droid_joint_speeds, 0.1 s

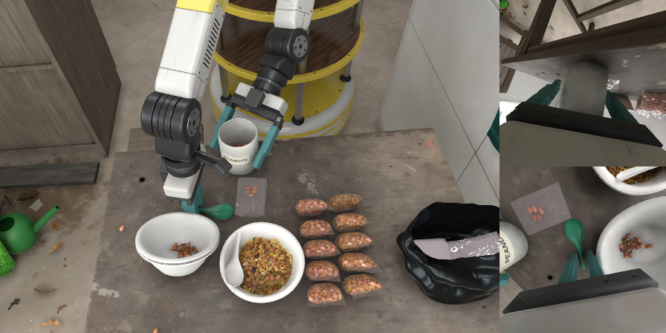R joints 60 86 -18 29 16 56 82, 402 -796 15, 1 -3 -100, 51 -86 4, 22. L joints -64 104 -2 44 -35 -22 23, 388 -652 45, 15 -85 -50, 99 17 0, 98. Camera 797 -1022 744, -42 42 -81, 75 66 -5

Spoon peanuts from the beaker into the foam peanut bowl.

[0.02, 0.09, 0.00, -0.15, 0.00, 0.06, 0.03, 0.80, 0.01, 0.07, 0.04, -0.15, -0.12, 0.08, 0.08, 0.11]
